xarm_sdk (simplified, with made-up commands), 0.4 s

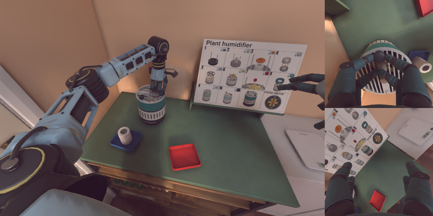R 556 -149 1185, 63 11 -77, -36 -84 -41, 112, tips 19 -66 131, 19 66 131, -19 66 131, -19 -66 131. L 576 348 1016, 0 0 -100, -99 -16 0, 19, tips 18 18 130, 19 -17 131, -19 -7 127, -19 6 127. Base. Head 32 44. Camera 124 44 1415, 61 38 -69, 53 -85 0
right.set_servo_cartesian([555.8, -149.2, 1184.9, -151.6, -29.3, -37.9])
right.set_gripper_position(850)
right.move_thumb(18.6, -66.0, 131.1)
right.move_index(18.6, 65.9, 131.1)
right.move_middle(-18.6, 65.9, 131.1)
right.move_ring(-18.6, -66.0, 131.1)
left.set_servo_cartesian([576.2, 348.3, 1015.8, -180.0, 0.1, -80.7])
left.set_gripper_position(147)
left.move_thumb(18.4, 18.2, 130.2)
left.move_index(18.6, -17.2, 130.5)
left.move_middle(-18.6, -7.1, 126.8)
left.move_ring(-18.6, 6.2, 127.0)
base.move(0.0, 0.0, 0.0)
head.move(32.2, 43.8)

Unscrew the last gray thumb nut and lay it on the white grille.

right.set_servo_cartesian([555.5, -148.9, 1185.1, -151.6, -29.2, -38.0])
right.move_thumb(18.6, -65.8, 131.2)
right.move_index(18.6, 65.7, 131.2)
right.move_middle(-18.6, 65.7, 131.2)
right.move_ring(-18.6, -65.7, 131.2)
left.set_servo_cartesian([563.8, 340.4, 1016.2, -180.1, 0.1, -33.4])
left.set_gripper_position(31)
left.move_thumb(18.4, 7.4, 126.4)
left.move_index(18.6, -0.6, 123.9)
left.move_middle(-18.6, -1.5, 124.4)
left.move_ring(-18.6, 1.2, 125.0)
head.move(32.0, 43.8)
